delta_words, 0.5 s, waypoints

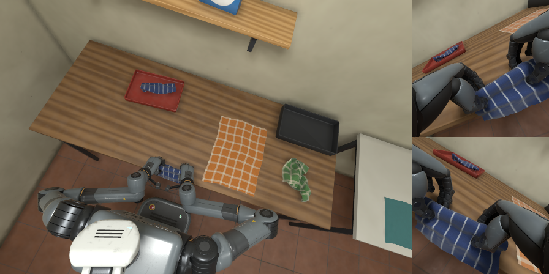R -4 1127 192, -19 97 12, 21 -8 97, 26, tips 17 22 123, 25 63 125, 6 65 125, -13 41 60. L -118 1126 215, 23 97 2, -21 7 -97, 21, tips 16 -26 123, 25 -65 124, 6 -63 124, -13 -41 60. Base. Camera 1146, 11 94 33, 99 -11 0

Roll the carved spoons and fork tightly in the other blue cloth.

R up 3 tipaway 0 close 17t500506499i500496499m500495499r500500501 L up 4 tipaway 0 close 6t501497499i500503499m500501500r500500500 B500500500
